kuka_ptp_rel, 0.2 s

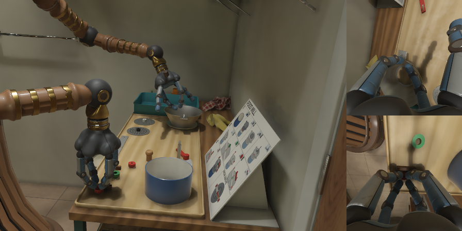R joints 52 46 -99 102 45 -92 85, 587 -156 846, 0 0 -100, 84 -54 0, 16, tips 0 -18 179, 18 0 179, 0 18 179, -18 0 179. L joints 85 58 -100 99 -117 53 -100, 703 450 942, 50 -24 -83, -44 -90 0, 195, tips 0 138 164, 15 0 179, 0 -133 166, -15 0 179. Torso joints 485. Base. Camera 958 -901 1337, -19 93 -31, 97 22 6

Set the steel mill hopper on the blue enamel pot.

R: PTP_REL {A1 -0.07, A2 -0.13, A3 -0.06, A4 -0.32, A5 -0.15, A6 0.23, A7 -0.11}
R: GRIP(16.4)
L: PTP_REL {A1 0.02, A2 0.52, A3 0.21, A4 -1.23, A5 1.93, A6 -0.39, A7 -2.21}
